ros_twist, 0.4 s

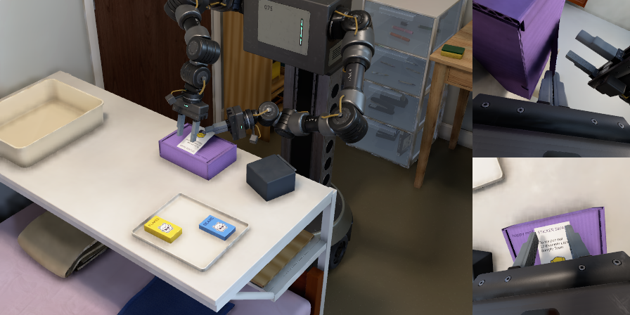R 652 -31 940, 26 -1 -97, -4 -100 0, 47. L 556 -15 913, 76 -63 -16, 20 0 98, 0. Base. Camera 2022 1154 2124, -66 -48 -58, -59 81 0

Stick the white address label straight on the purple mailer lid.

right_twist: {linear: {x: 0.001, y: 0.000, z: -0.082}, angular: {x: -0.01, y: 0.01, z: -0.01}}
right_gripper: {position: 0.035}
left_twist: {linear: {x: -0.006, y: 0.000, z: -0.016}, angular: {x: 0.01, y: 0.10, z: 0.00}}
left_gripper: {position: 0.000}
cmd_vel: {linear: {x: 0.000, y: 0.000}, angular: {z: 0.000}}
